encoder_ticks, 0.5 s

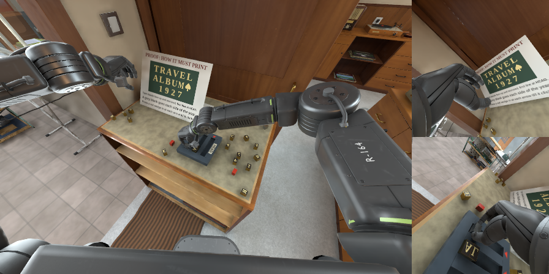R joints 95 11 -115 91 79 -31 25, 493 105 53, -1 -1 -100, 43 90 -1, 9, tips 13 25 104, 13 54 105, 5 37 53, -9 35 47, -18 35 42. L joints 131 70 -117 126 49 -58 70, 544 263 316, 47 -1 -88, -88 0 -47, 31, tips 13 -18 104, 18 -61 105, 3 -61 105, -10 -62 102, -23 -64 92. Torso joints 732. Base. Camera 131 5 538, 64 3 -76, 5 -100 0
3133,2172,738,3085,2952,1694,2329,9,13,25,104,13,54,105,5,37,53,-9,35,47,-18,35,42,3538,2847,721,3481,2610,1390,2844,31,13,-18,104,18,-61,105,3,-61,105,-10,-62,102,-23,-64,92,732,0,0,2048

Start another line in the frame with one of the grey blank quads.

3130,2175,736,3096,2927,1701,2352,0,14,39,100,15,41,100,5,38,52,-9,36,47,-18,35,42,3539,2847,721,3481,2610,1390,2845,31,13,-18,104,18,-62,105,3,-61,105,-10,-62,102,-23,-64,92,732,0,0,2048
